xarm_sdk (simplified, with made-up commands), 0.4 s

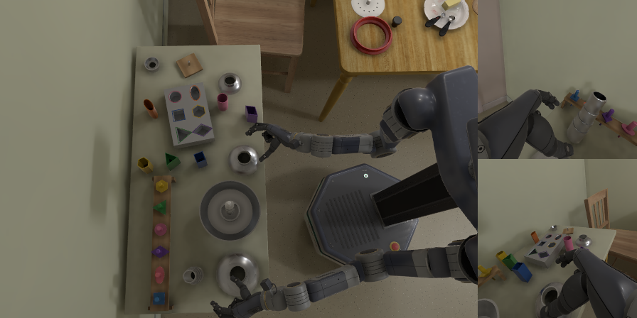R 484 -329 128, 78 8 -62, 11 -99 0, 87, tips 15 -5 125, 24 98 126, 6 97 126, -10 40 66, -21 39 60. L 731 99 153, 48 -61 -63, -81 -59 -5, 79, tips 15 0 125, 24 -94 125, 7 -94 125, -10 -40 66, -22 -39 60. Base. Camera 675 33 1499, -8 -24 -97, -95 31 1
right.set_servo_cartesian([484.5, -329.4, 128.2, -179.9, -51.5, 6.1])
right.set_gripper_position(771)
right.move_thumb(14.6, -4.6, 124.6)
right.move_index(23.5, 97.5, 125.8)
right.move_middle(6.0, 97.4, 125.5)
right.move_ring(-9.7, 40.2, 65.8)
right.move_little(-21.3, 38.9, 59.7)
left.set_servo_cartesian([731.2, 99.3, 152.6, -175.6, -51.1, -57.5])
left.set_gripper_position(699)
left.move_thumb(15.0, -0.1, 124.7)
left.move_index(23.6, -94.0, 125.4)
left.move_middle(6.6, -94.0, 125.3)
left.move_ring(-9.8, -40.0, 65.6)
left.move_little(-21.6, -39.2, 59.6)
base.move(0.0, 0.0, 0.0)

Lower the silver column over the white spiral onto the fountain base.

right.set_servo_cartesian([484.8, -328.9, 128.3, -180.2, -51.3, 6.1])
right.set_gripper_position(770)
right.move_thumb(14.7, -4.5, 124.6)
right.move_index(23.5, 97.1, 125.7)
right.move_middle(5.9, 97.6, 125.5)
right.move_ring(-9.8, 40.2, 65.7)
right.move_little(-20.7, 39.3, 59.9)
left.set_servo_cartesian([764.7, 82.9, 147.7, -179.9, -59.4, -48.4])
left.set_gripper_position(702)
left.move_thumb(15.2, 0.4, 124.8)
left.move_index(23.6, -93.3, 125.4)
left.move_middle(6.8, -93.8, 125.3)
left.move_ring(-9.8, -40.0, 65.5)
left.move_little(-21.5, -39.2, 59.6)
